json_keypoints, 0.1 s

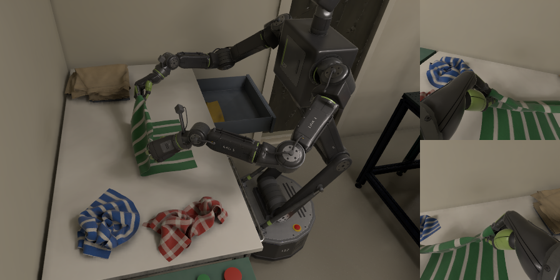R 680 -141 938, 19 70 -69, 96 -29 -4, 0, tips 14 46 124, 22 51 126, 4 50 126, -13 47 122, -28 49 110. L 671 143 940, 24 -68 -69, -93 -36 4, 0, tips 14 -42 124, 22 -49 125, 5 -48 125, -13 -47 122, -28 -49 109. Base. Camera 725 1022 1759, -22 -71 -66, -97 24 6
{"right": {"points": [657.3, -225.2, 1020.7, 670.1, -138.1, 938.5, 689.2, -143.9, 937.7], "thumb": [13.9, 46.0, 123.9], "index": [22.5, 51.3, 126.0], "middle": [3.6, 50.1, 126.1], "ring": [-12.5, 47.2, 121.6], "little": [-27.9, 49.0, 109.6]}, "left": {"points": [642.2, 224.7, 1023.5, 661.6, 139.4, 940.8, 680.2, 146.7, 940.0], "thumb": [14.2, -42.1, 124.3], "index": [22.0, -48.9, 125.2], "middle": [4.9, -48.0, 125.3], "ring": [-12.7, -47.0, 121.8], "little": [-27.6, -48.9, 109.2]}, "base": [0.0, 0.0, 0.000]}

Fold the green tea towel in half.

{"right": {"points": [647.6, -229.4, 1008.8, 653.7, -142.3, 925.8, 673.1, -148.3, 923.5], "thumb": [21.7, 88.7, 96.0], "index": [17.3, 22.8, 111.2], "middle": [5.1, 36.3, 118.0], "ring": [-12.4, 47.7, 121.9]}, "left": {"points": [630.6, 220.8, 1011.9, 643.3, 135.4, 928.0, 661.8, 142.7, 925.8], "thumb": [21.8, -86.9, 95.0], "index": [17.7, -22.7, 110.8], "middle": [5.0, -34.7, 117.5], "little": [-27.1, -49.7, 108.8]}, "base": [0.0, 0.1, 0.000]}
